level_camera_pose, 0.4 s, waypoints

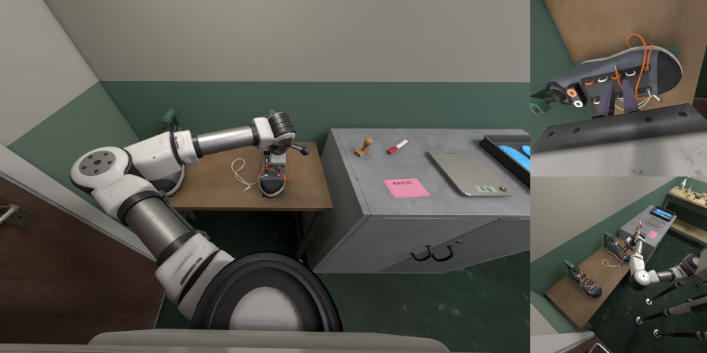R 40 469 470, 0 90 44, 0 44 -90, 15. Base. Camera 601, 0 77 63, 100 0 0
R510617368500590544500544410015 B500500500

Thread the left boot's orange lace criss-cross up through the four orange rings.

R516618367500590543500543410015
